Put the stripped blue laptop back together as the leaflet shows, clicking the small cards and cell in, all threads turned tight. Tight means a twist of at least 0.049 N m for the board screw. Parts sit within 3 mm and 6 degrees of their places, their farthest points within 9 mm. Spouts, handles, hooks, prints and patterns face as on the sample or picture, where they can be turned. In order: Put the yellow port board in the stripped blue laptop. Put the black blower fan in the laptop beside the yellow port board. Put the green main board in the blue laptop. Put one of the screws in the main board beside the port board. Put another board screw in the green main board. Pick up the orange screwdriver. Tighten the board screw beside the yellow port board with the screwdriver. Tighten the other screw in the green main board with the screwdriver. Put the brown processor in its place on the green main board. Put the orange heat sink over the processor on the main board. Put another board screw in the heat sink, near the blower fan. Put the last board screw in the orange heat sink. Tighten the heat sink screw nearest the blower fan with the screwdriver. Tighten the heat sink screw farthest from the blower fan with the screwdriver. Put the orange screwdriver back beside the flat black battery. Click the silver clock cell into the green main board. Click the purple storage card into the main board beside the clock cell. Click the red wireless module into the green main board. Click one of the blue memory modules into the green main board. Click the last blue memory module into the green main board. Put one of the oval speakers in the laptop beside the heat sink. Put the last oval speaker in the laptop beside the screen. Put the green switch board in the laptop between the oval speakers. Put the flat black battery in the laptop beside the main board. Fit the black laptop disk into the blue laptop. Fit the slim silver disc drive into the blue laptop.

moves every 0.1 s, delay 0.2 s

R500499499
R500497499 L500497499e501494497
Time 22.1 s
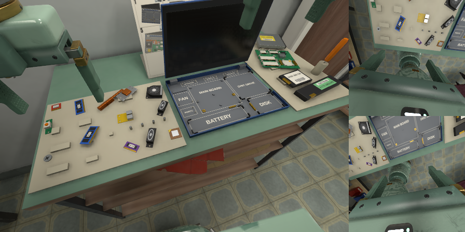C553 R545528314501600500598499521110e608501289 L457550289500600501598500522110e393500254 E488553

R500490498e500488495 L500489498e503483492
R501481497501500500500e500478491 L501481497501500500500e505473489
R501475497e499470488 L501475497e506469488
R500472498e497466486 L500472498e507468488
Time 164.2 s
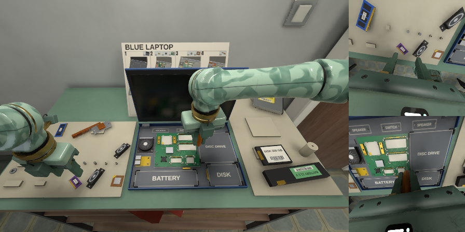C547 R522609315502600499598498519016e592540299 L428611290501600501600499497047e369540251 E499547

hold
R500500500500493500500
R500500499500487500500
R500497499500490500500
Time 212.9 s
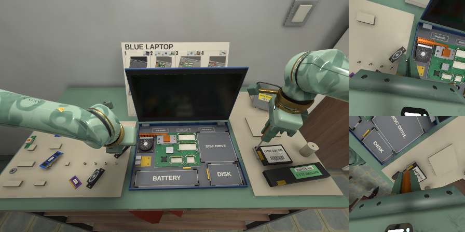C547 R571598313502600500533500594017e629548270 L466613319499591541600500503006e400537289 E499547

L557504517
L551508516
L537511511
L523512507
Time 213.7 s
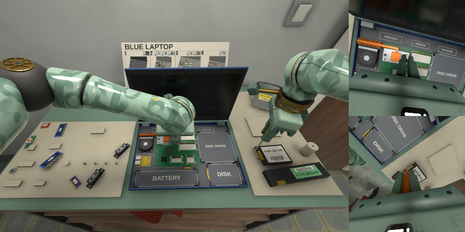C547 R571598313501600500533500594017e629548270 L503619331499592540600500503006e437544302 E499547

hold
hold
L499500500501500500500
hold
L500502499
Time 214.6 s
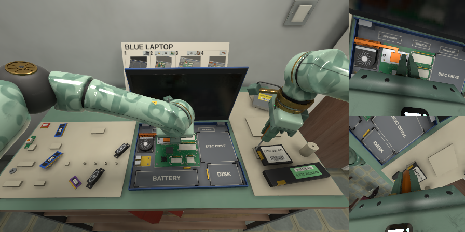C547 R571598313501600500533500594017e629548270 L503621331499591541600500504006e437545302 E499547

hold
R500500499500500500507
hold
hold
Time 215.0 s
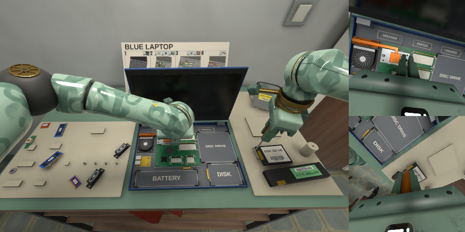C547 R571598313501600500533500594017e629548270 L503623331499591541600500504007e437546302 E499547

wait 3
L500500500500500500506
hold
hold
R500499500
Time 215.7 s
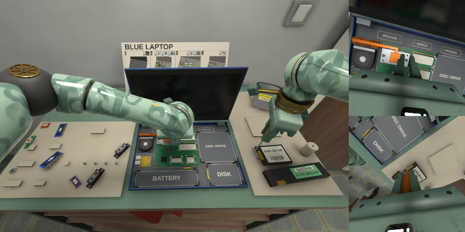C547 R571598313501600500533500594017e629548270 L503623331499591541600500504012e437546302 E499547

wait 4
R491499501 L500497499
R480500503 L500494499
R464500507 L498489500
R451500510500501500500 L495485499
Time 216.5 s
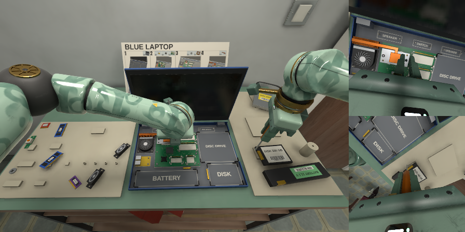C547 R570598314501600500533500594017e628548271 L503623331499591541600500504012e437546302 E499547

R443499511500502500500 L487479496
R440499511500502501500 L476476493499501500500
R439499511501502501500 L462477491497502501500
R439499511501502500500e448501530 L452481488496503502519
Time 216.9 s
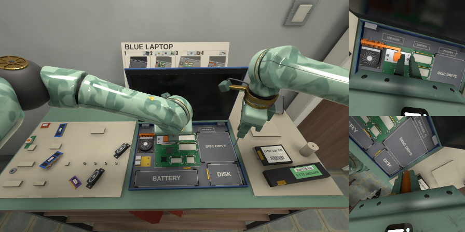C547 R550598317502600499534500594017e615548285 L501616330499591541600500504012e433541301 E499547

R440499511501502500500e446501526 L446489487495503502500
R440500511500503501500e444500521 L443496485494503501500
R440500512e444501516 L442500485494504501500
R440501512501502501500 L441500485494504502500
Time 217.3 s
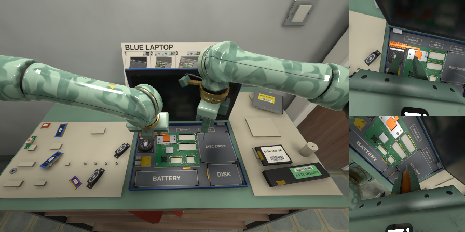C547 R524598322503600500537499593017e592548299 L482608326499593537600501500031e414535296 E499547

R443505511501502500500 L441501484493504502500
R450508510 L441500485494504502500
R464510507501501501500 L441500485494504501500
R479510504 L442500485494504501500
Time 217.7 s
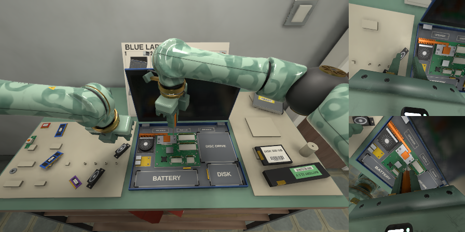C547 R501599326503600500540499592017e567548304 L460608320500595530600502494031e391535282 E499547

R491507502 L443500485494504502500
R498504501 L442500485494504502500
R501502500 L442500485494504501500
L441500485494504501500
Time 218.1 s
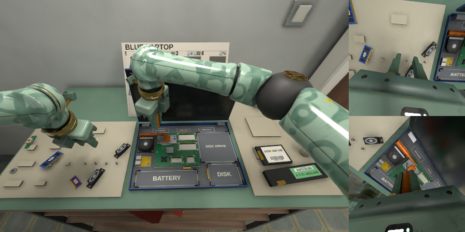C547 R487603329503600500541499591017e555550304 L431608313500598521599503487031e374538261 E499547

L441500485494504501500
L441500485494504501500
L442500486494504501500
L442501486494503501500
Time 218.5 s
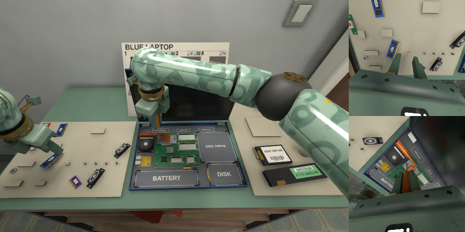C547 R488604329502600501541499591017e555551304 L406608306500599512598502480031e367541240 E499547

L445503486495503501500
L449505487496503501500
L461505490497502501500
L475504493498501501500
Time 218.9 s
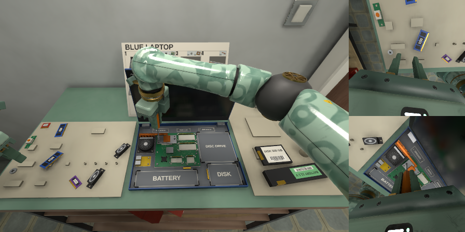C547 R488604329502600500541499591017e555551303 L384609301501600505597501475031e365543228 E499547

L488502497
hold
hold
hold
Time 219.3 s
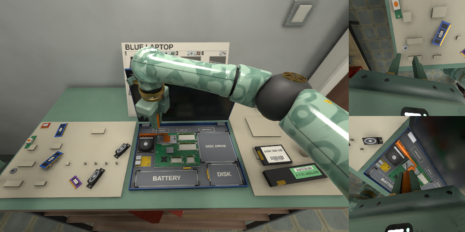C547 R488604329502600500541499591017e555551303 L369611297500600501596500472031e365543225 E499547

hold
R500500499500500500504
R500501498
R500502498
R500502499
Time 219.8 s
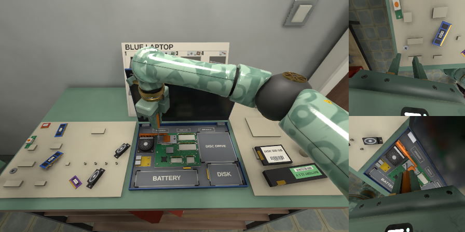C547 R488604329502600500541499591017e555551303 L369611297500600501596501473031e365543225 E499547

R500504500
R500505500500504500500
R500503500500521500500 L500500499
R500500500500539500500
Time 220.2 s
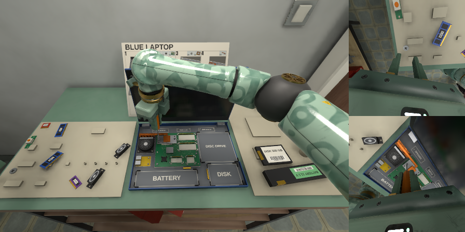C547 R488606329502600500541499591016e555552303 L369611297500600501596501473031e365543225 E499547

R500500500500548500500
R500500500500550500500
R501500500500549500500e501492501
R501500499500549500500
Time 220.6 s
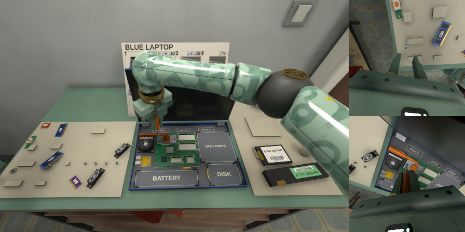C547 R488606329503600500579498561016e555548304 L369611297500600501596501473031e365543225 E499547

R501500499500549500500 L500499500
R501500499500550501500
R500500499500550501500
R500500500499550500500
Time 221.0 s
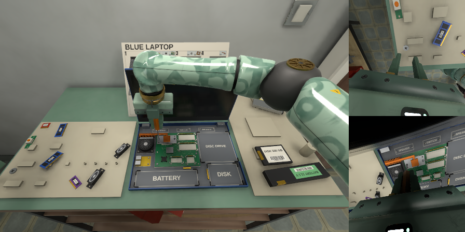C547 R488606329502600500600498491016e556544304 L369611297500600501596501473031e365543225 E499547

R500500500499550500500
R500500499500547500500
R500500499501528500500
R500500499500510500500
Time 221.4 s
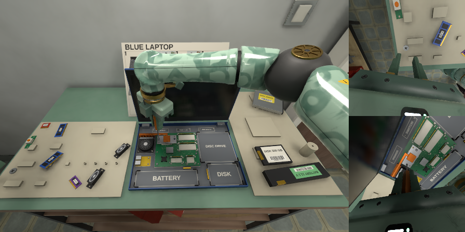C547 R488606330501600500566499425016e555538304 L369611297500600501596501473031e365543225 E499547

hold
hold
R500497500500494501500
R500494500500487501500
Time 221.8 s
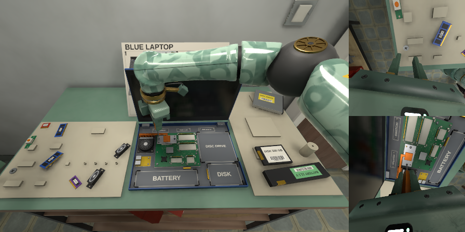C547 R488606329501600501545500411016e555536304 L369611297500600501596501473031e365543225 E499547

R500494500500471500500
R500497500500456500500
R500499500500448500500
R500500500500447500500
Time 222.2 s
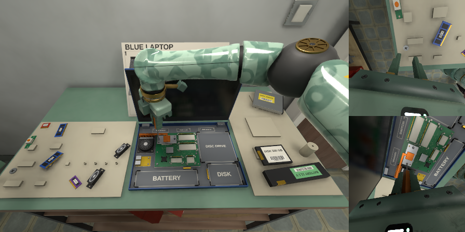C547 R488605329501600500564500423016e556537304 L369611297500600501596501473031e365543225 E499547

R500500500501447500500
R500499499501447500500
R500499499500447500500
R500500499500447500500
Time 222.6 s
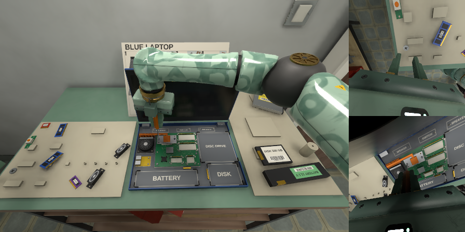C547 R488605329501600500600499492016e556543304 L369611297500600501596501473031e365543225 E499547

R500500500500447500500
R500500499500447500500
R500500499500447500500
R500499499501447500500e497516498
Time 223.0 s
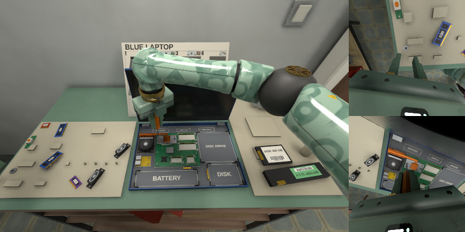C547 R488604329502600500575498566016e556548304 L369611297500600501596501473031e365543225 E499547

R500499499500447500500
R500500499500446500500
R500501499500446500500
R500501499501450500500
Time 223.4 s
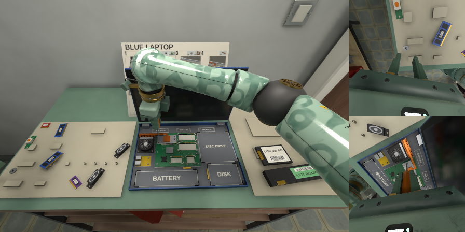C547 R488604329503600500505500600016e555555303 L369611297500600501596501473031e365543225 E499547

R501504499501469500500
R501506500500493500500
R500504500500521500500
R500501500500543500500
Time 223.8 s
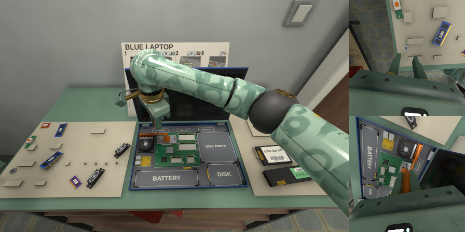C547 R487605328503600501442500582016e554560302 L369611297500600501596501473031e365543225 E499547

R500501500500554500500e501490502
R500501500500555500500
R500501500500554500500
R500501500500555500500
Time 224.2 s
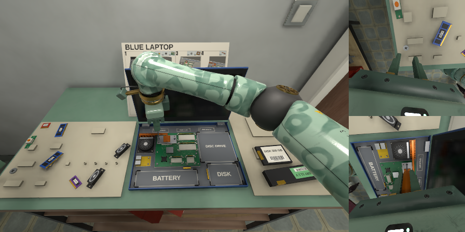C547 R487606329503600501491499600016e555557302 L369611297500600501596501473031e365543225 E499547

R500501500500555500500
R500501500500555500500
R501501500500555500500
R501501500500555500500
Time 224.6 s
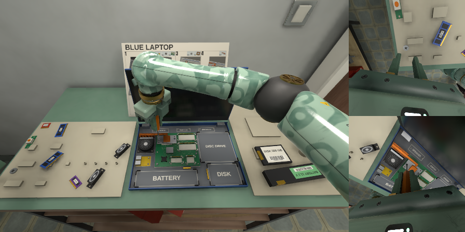C547 R488607329503600500567498574016e555551304 L369611297500600501596501473031e365543226 E499547

R501501500500555500500e502491501
R501501500500555500500
R500501499500554500500
R500501499500555500500
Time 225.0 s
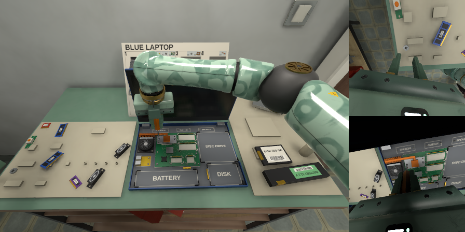C547 R488606329502600500600498501016e556546304 L369611297500600501596501473031e365543226 E499547

R500501499500555500500
R500501499500551500500
R500501499500531500500
R500501499500511500500
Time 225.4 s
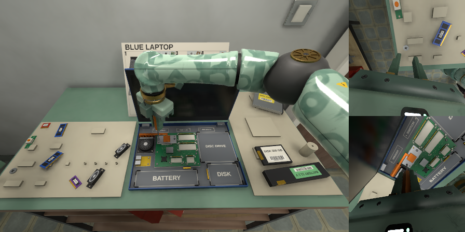C547 R488606330501600500568499427016e556540304 L369611297500600501596501473031e365543225 E499547

hold
hold
R500497500500495500500
R500494500500487500500
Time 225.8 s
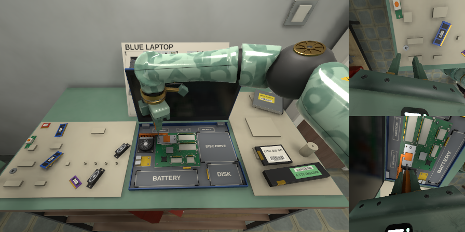C547 R488606329501600501545500411016e556537304 L369611297500600501596501473031e365543225 E499547

R500494500500470500500
R500497499500455500500
R500499500500448500500
R500500501500447500500
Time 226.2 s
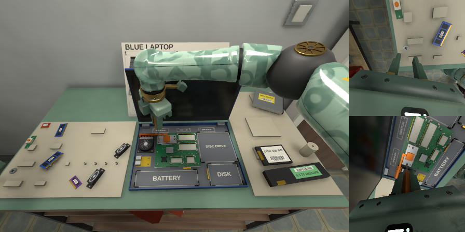C547 R488605329501600500564500423016e556538304 L369611297500600501596501473031e365543225 E499547

R500500500500447500500
R500499499500447500500
R500499499500447500500
R499500499500447500500
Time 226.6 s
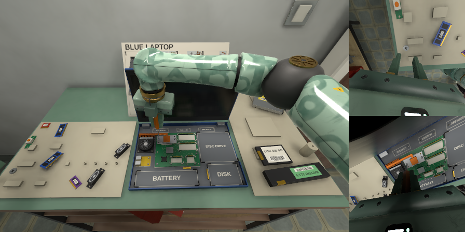C547 R488605329502600500598498482016e556544304 L369611297500600501596501473031e365543225 E499547

R499500499500447500500
R500499499500446500500
R500499499500447500500e499517497
R500500499500447500500
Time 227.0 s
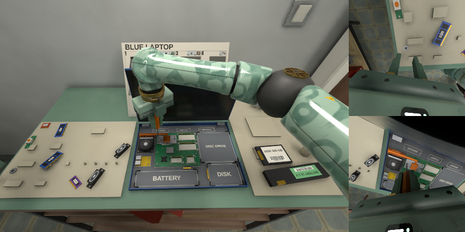C547 R488605329503600500576498566016e555549304 L369611297500600501596501473031e365543225 E499547

R500500499500447500500
R500500499501446500500
R500500499501446500500
R501501499500451500500
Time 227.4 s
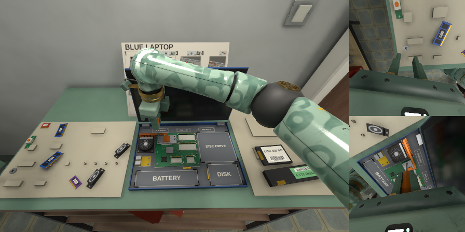C547 R488605329503600500506500600016e554556302 L369611297500600501596501473031e365543225 E499547

R501504500500469500500
R500506500500493500500
R500504500500522500500
R500502500500544500500
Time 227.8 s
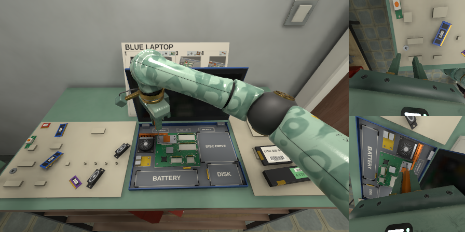C547 R488606328503600501442501582016e554561301 L369611297500600501596501473031e365543225 E499547

R500501500500553500500e502491502
R500501500500555500500
R501501500500554500500
R501501500500555500500
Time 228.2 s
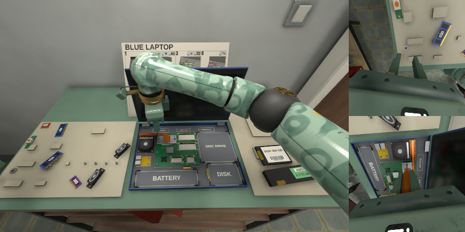C547 R487606329503600501491499600016e554558302 L369611297500600501596501473031e365543225 E499547

R501501500500555500500
R501501500500554500500
R500501500500554500500
R500501500500555500500e501491501
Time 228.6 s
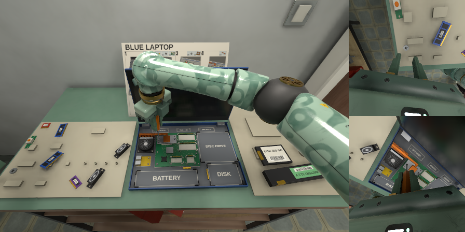C547 R488607329502600500559498580016e555552303 L369611297500600501596501473031e365543225 E499547

R501501500500555500500
R501501500500554500500
R501501500500555500500
R500501500500555500500
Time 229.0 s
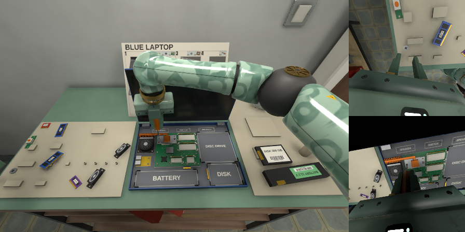C547 R488607329502600500600498501016e556547304 L369611297500600501596501473031e365543225 E499547

R500501499500555500500
R500501499500551500500
R500501499500532500500
R500501500500511500500
